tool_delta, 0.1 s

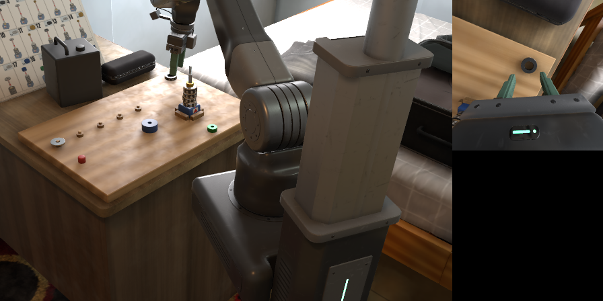R -105 730 1536, -10 99 3, 25 0 97, 51. Base. Camera 797, 3 55 83, 100 -6 0

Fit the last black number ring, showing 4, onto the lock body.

R507502500500483478500 B500500500
